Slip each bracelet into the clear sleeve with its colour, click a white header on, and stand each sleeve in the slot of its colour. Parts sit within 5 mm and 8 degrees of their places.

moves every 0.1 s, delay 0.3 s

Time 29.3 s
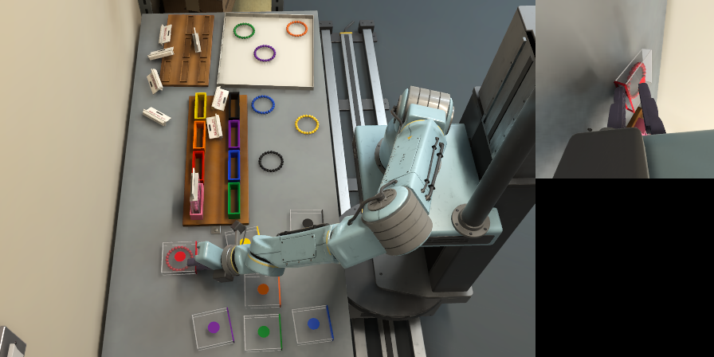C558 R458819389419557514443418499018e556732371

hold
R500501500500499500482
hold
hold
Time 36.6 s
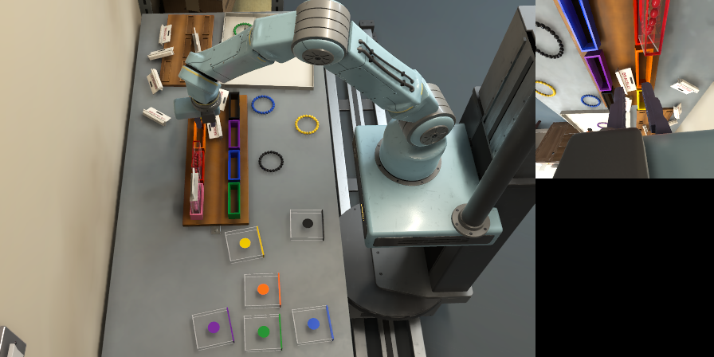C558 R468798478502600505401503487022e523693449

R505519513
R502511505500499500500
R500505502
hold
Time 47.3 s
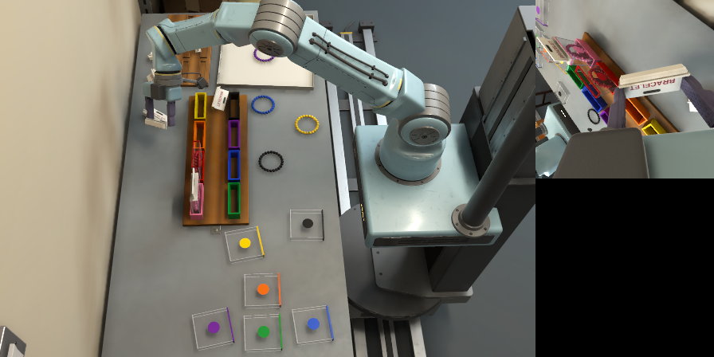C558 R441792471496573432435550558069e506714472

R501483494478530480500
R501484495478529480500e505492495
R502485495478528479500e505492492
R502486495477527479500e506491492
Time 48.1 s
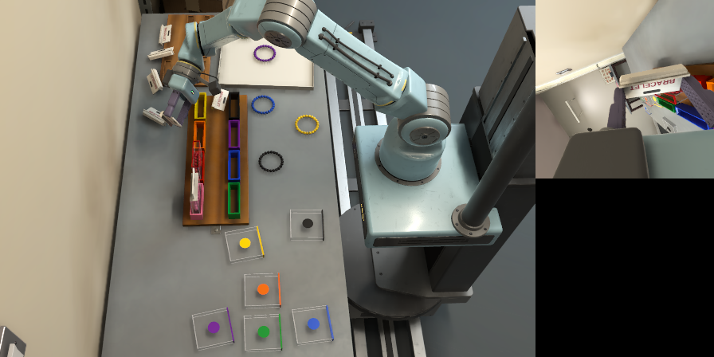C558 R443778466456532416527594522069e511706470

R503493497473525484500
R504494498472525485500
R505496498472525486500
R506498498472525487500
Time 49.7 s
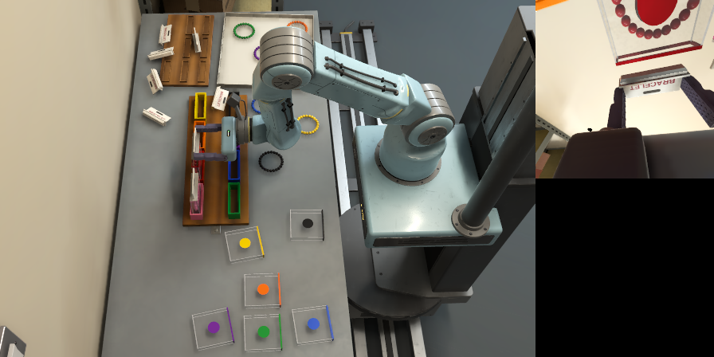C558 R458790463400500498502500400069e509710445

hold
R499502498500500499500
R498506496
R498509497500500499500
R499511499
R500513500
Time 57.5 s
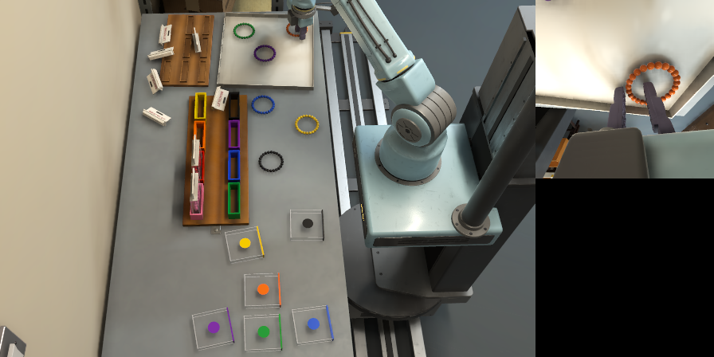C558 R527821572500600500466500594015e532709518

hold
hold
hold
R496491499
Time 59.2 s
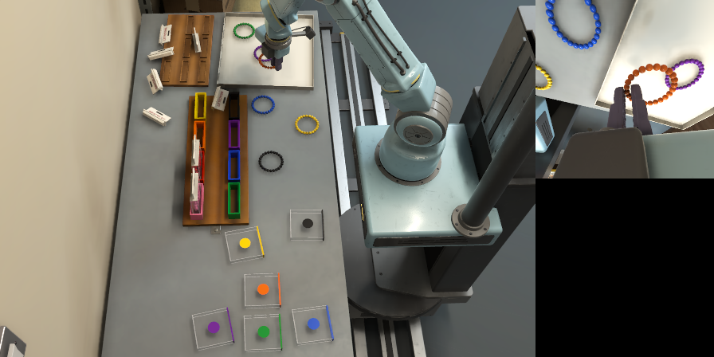C558 R507807524499600500439500579008e531690482

R495496443499490499500e507491466
R496496443499490499500e508492466
R498497443500490500500e510492468
R499497443500490500500e511493470
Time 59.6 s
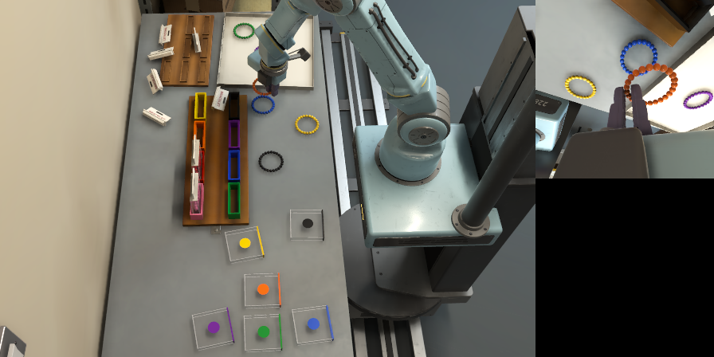C558 R505805500500600500427500569008e535685467

R499498443500490500500e511495470
R499498443500489500500e511497470
R500498444499489500500e511497471
R501499444499490500500
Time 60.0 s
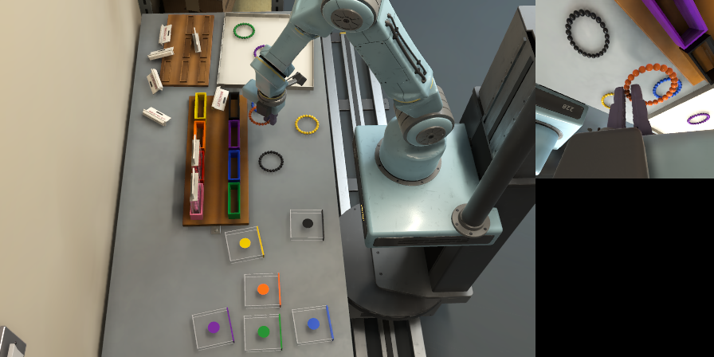C558 R504803475500600500418500557008e539682453

R502500444500490500500
R503500443500490500500
R504500442500490500500
R505501444500490500500
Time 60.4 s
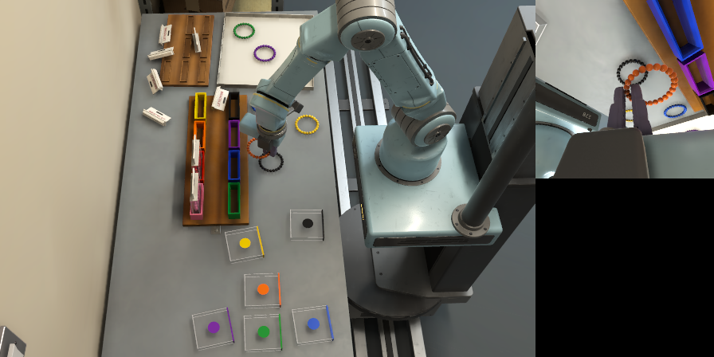C558 R504803450500600500410500543008e544681441

R507502443499490500500
R508503443499490500500e510506471
R508503444500490500500
R510505444500490500500
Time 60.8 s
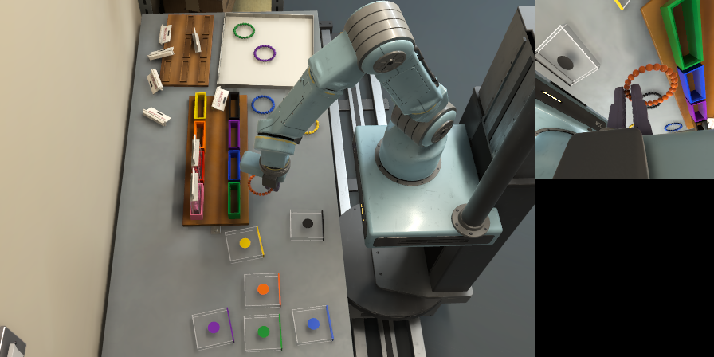C558 R506803425500600500404500529008e548682429

R513506446500490500500
R516508446500490500500
R519511447500490500500
R522514451499491500500e512513471
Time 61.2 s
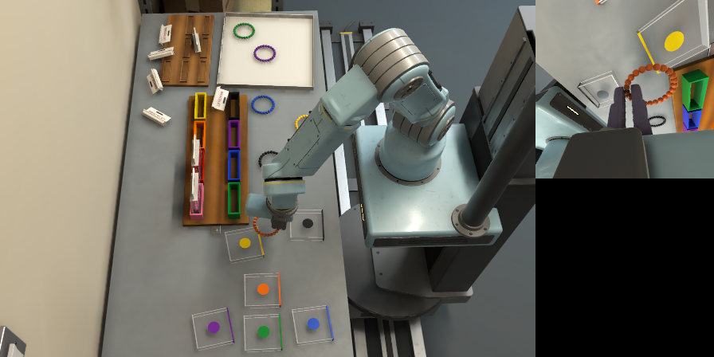C558 R510805401500600500401500514008e553686416

R527517460499493500500
R529518469500495500500
R523515482500497500500
R518512492
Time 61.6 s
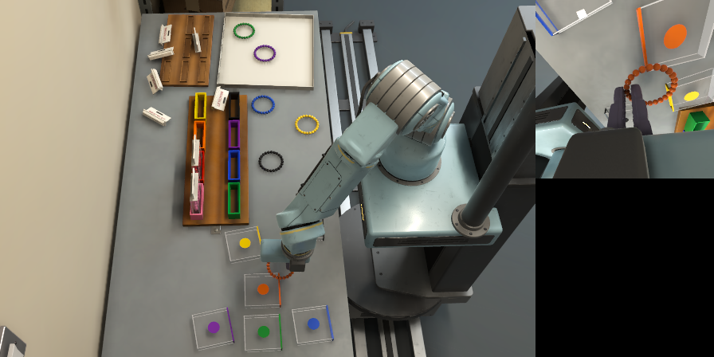C558 R519811380500600500400500500008e558692403

R509506498
hold
hold
R499505501500499500500
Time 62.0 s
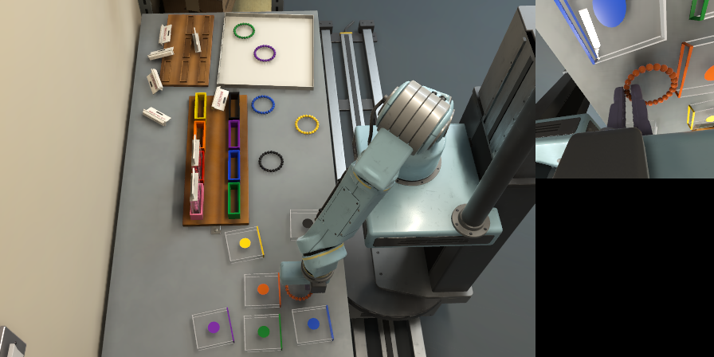C558 R527816375500600500400500498008e560694398

R498510501500498500500
R495511501500498500500
R491508501
R487505500
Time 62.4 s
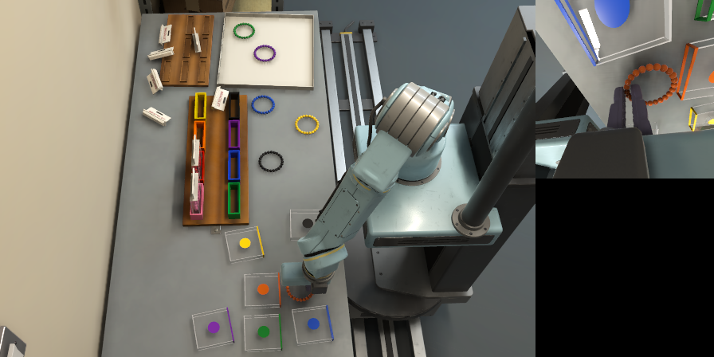C558 R527819375500600500400500496008e558696398

R484502499
R482500499
R481500499
R484501500
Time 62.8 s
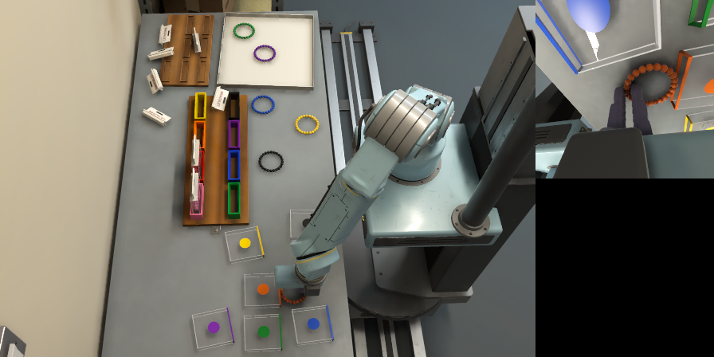C558 R521821375500600500400500496008e554698397

R488501500500499500510
R493500500500499500504
hold
hold
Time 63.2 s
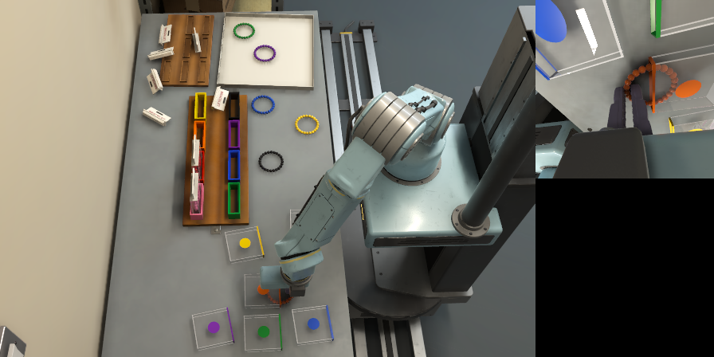C558 R515821375500600500400500495011e550700397

hold
hold
hold
hold
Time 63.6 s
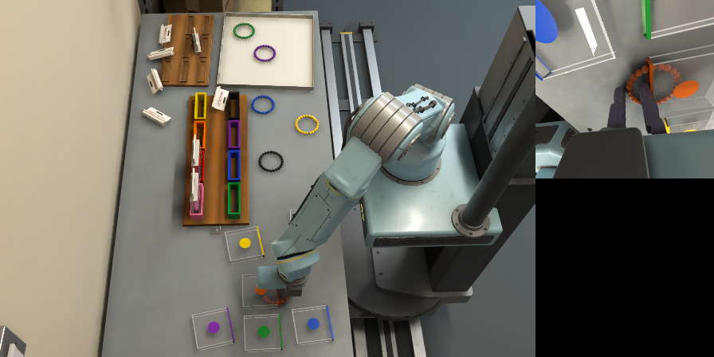C558 R514821375500600500400500495019e550700398

hold
hold
R501499500500501506500
R501497500499501513500
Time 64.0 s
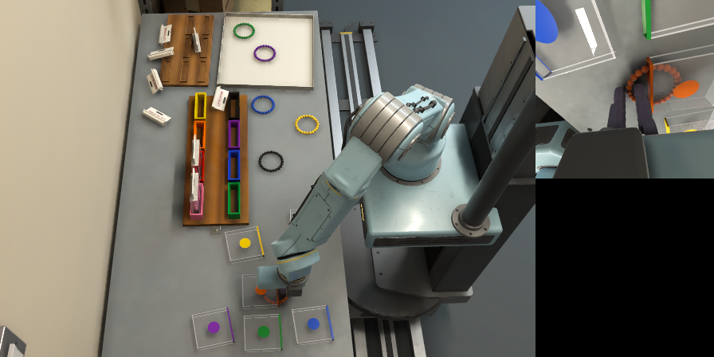C558 R514821375500600500400500495013e550700398

R503496499499502520500
R502495500499502523500
R503495499499501520500
R501496500499501514533
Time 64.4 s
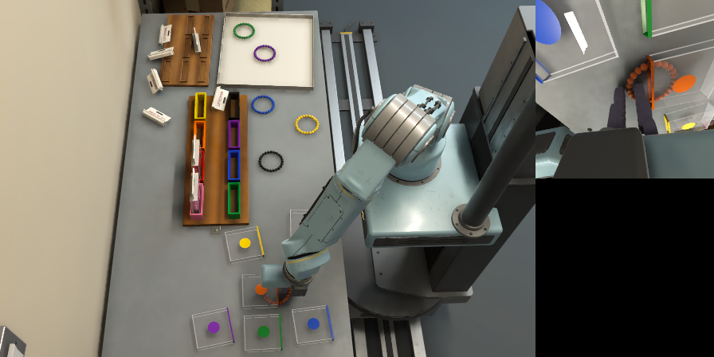C558 R514820375483599499402483497013e559699394

hold
R500499500500500502500
hold
hold
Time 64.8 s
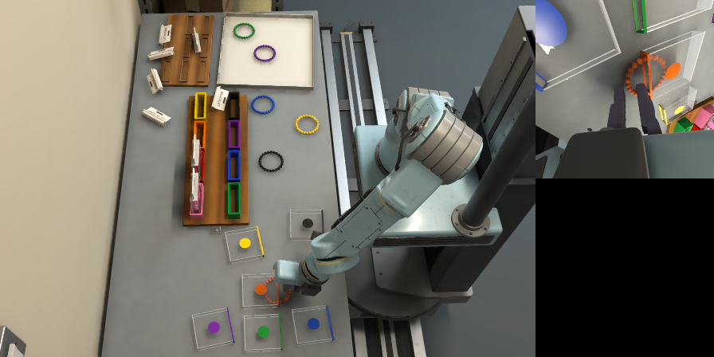C558 R515819374463593499407463498026e573700388

hold
R500501500
R498505500
R496508500
R491506500
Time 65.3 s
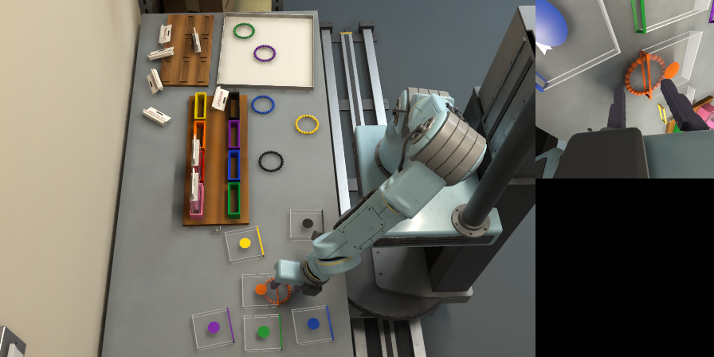C558 R515818375462593499407462498046e573700387

R486501499
R481501499
R483500500500500501500
R490500502500500508500
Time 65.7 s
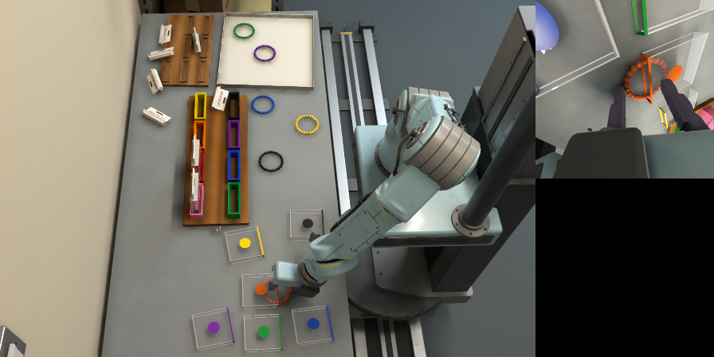C558 R512821375462593499407462498046e569702387

R497499503500500516500
R502499504499500522500
R501498505499500524472e551531471
R501498505499500524500e550537472
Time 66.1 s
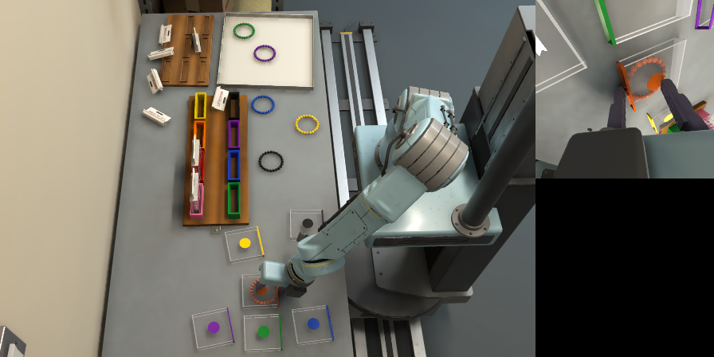C558 R506821375455589499411455498046e573705383

R501498505499500523500e548541475
R500498504499500518500e538536482
R500498502500500512500e527528488
R500499501500500506500
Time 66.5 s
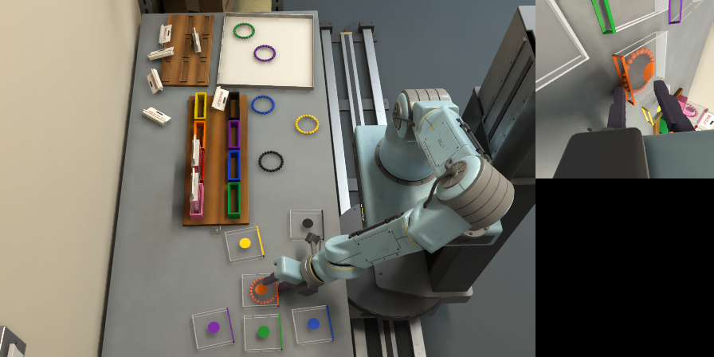C558 R507820377428569498431428499024e594720371

hold
hold
hold
R495500500
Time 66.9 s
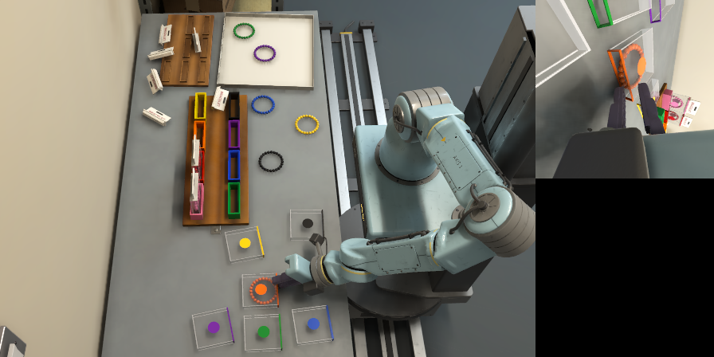C558 R507819378418557498443418499018e601727368

R491500500501501501500
R492500499
R496501499500500500500
hold
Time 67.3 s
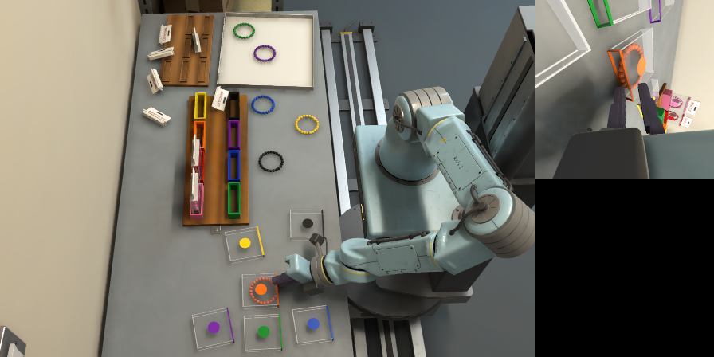C558 R505819378418557498443418499018e599728367

hold
hold
R500501500500500500482
hold
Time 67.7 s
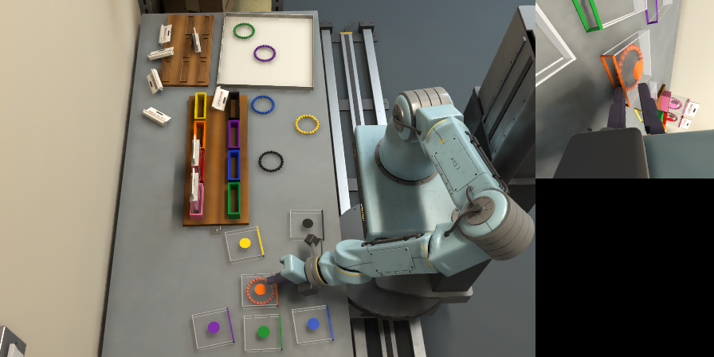C558 R504819378418557499443418499018e598728367

hold
hold
hold
hold
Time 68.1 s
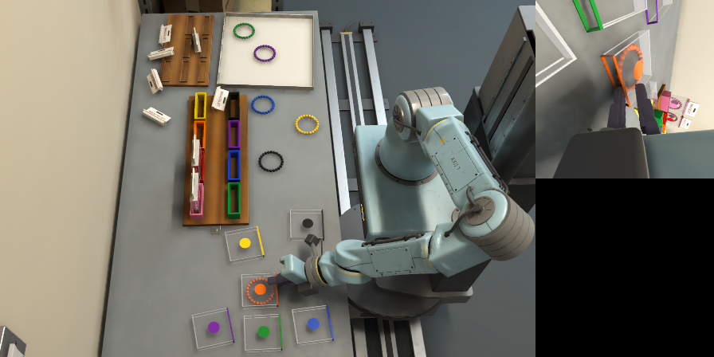C558 R504819378418557499443418499007e598728367

hold
hold
R497494500
R494486500
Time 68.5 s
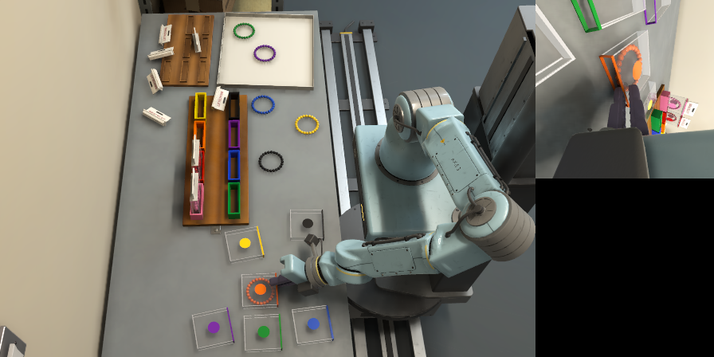C558 R504819378417556499444417499006e599729367

R490480500
R486476500
R486472501
R489467503500500498500
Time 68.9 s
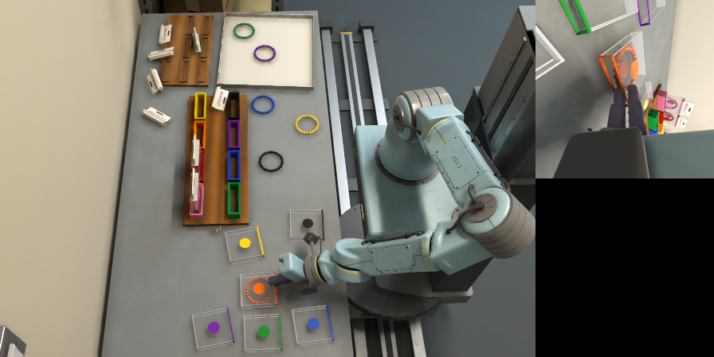C558 R502815378417556499444417499003e598724369

R488461513500500496500
R486460524500500493500
R484460532500500491500
R483461535500500491500
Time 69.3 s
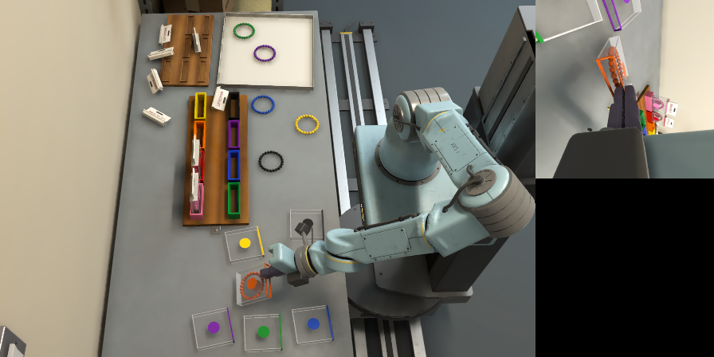C558 R497802379419558499442419498001e594710377

R481463537500500490500
R481465537501500489500
R481467538500500489500
R481468539500500489500
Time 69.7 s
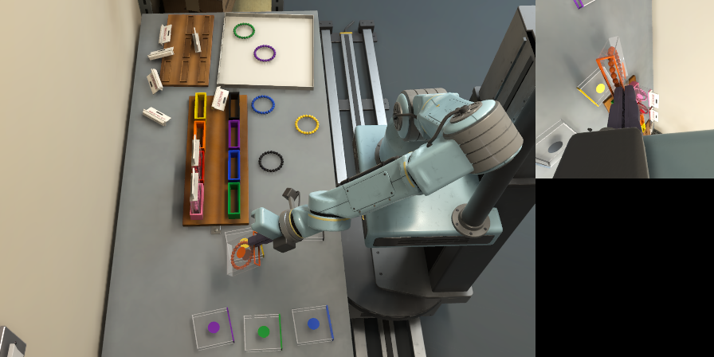C558 R490785393427568498432427499001e583688399

R480469541500501489500
R480470540501500489500e485486543
R479471541501500489500e485491536
R479473542500500488500e483495529
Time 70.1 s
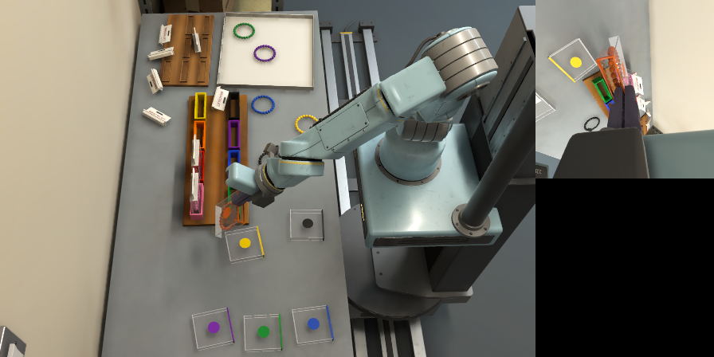C558 R482770410440580499420440498001e574676423

R479476543500500487500
R479479544500500487500
R478482545501500487500
R477485547501500487500
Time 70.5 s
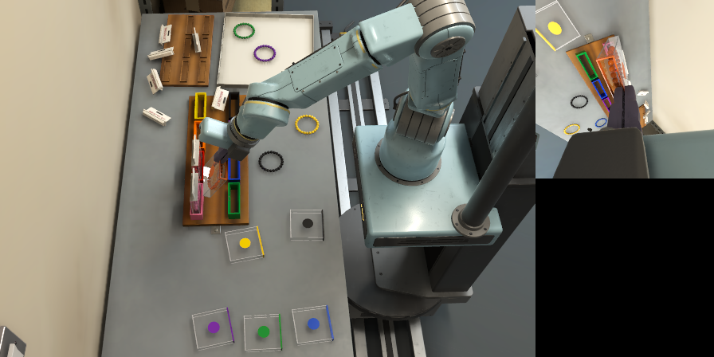C558 R473758428454589499411454498001e567674436

R477492548500500487500
R477500549500500487500e454519503
R478511546501500487500
R479522543501500487500
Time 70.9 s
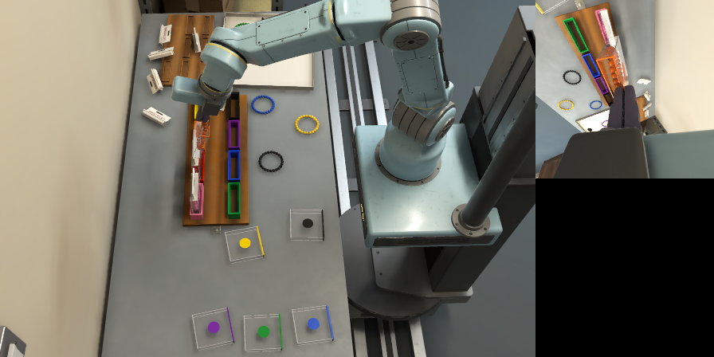C558 R463750448473596500404473498001e552678439

R483534537500500489500
R486543530500500492500
R491549520501500495500e467525504
R494552514500500497500e472524500
